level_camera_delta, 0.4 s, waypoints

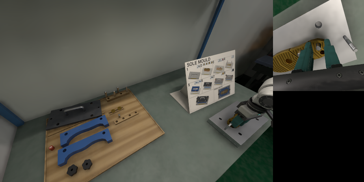R 498 479 292, 0 100 0, -97 0 -23, 27. Base. Head -35 42. Camera 538, 0 67 74, 100 0 0

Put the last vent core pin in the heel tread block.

R465472524500500500500 B500499500 E501500
